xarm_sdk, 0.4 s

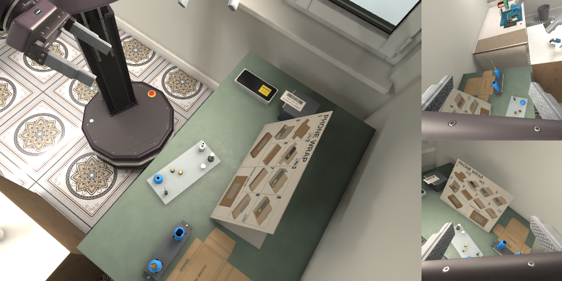R 455 -106 545, 63 59 -50, 77 -48 41, 110. L 436 140 568, 58 -69 -42, -80 -43 -41, 110. Base. Camera 826 -149 974, -29 30 -91, 53 84 10
right.set_servo_cartesian([454.9, -105.9, 544.8, 140.6, -49.4, 90.1])
right.set_gripper_position(850)
left.set_servo_cartesian([436.0, 140.5, 568.0, -135.5, -53.9, -100.5])
left.set_gripper_position(850)
base.move(0.0, 0.0, 0.0)

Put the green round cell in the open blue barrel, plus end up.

right.set_servo_cartesian([460.7, -105.7, 542.7, 140.9, -49.4, 89.9])
left.set_servo_cartesian([441.7, 140.9, 566.1, -135.7, -54.0, -100.3])
base.move(60.7, 6.6, 0.0)
